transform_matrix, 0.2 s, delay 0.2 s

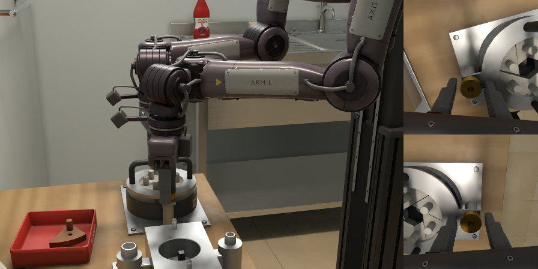R 407 -93 74, 1 0 -100, 9 -100 0, 40. L 410 87 75, 0 0 -100, -35 -94 0, 40. Base. Camera 551 953 490, -22 -92 -32, -97 23 0
right matrix: 0.996 0.088 0.006 0.407 0.088 -0.996 0.000 -0.093 0.006 0.001 -1.000 0.074; gripper: 0.040
left matrix: 0.938 -0.346 0.004 0.410 -0.346 -0.938 -0.001 0.087 0.004 0.000 -1.000 0.075; gripper: 0.040
base: 0.000 0.000 0.000

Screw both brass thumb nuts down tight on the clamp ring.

right matrix: 0.817 0.577 0.003 0.408 0.577 -0.817 -0.003 -0.093 0.001 0.005 -1.000 0.074; gripper: 0.000
left matrix: 0.986 0.168 0.002 0.410 0.168 -0.986 0.000 0.087 0.002 0.000 -1.000 0.075; gripper: 0.000
